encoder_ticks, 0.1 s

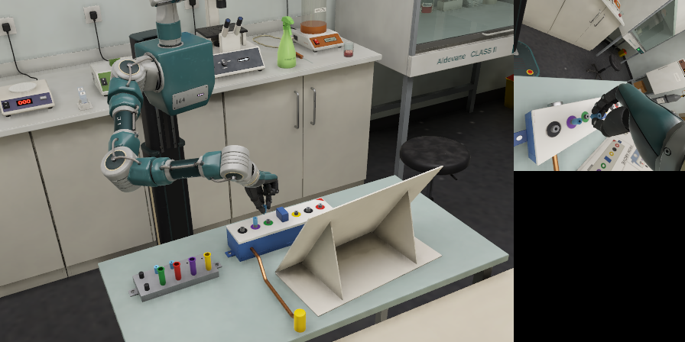R joints 60 32 -54 81 98 -86 -85, 554 -44 128, 17 14 -97, -52 85 3, 5, tips 15 36 124, 24 56 126, 6 57 125, -10 43 56, -22 42 51. Torso joints 750. Base. Camera 1572 -827 968, -70 52 -49, 62 79 -4
2729,2408,1429,2966,3164,1073,1081,5,15,36,124,24,56,126,6,57,125,-10,43,56,-22,42,51,750,0,0,2048

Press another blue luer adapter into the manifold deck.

2722,2390,1422,2950,3153,1084,1067,0,16,47,121,22,49,123,6,52,123,-10,44,56,-21,42,51,750,0,0,2048
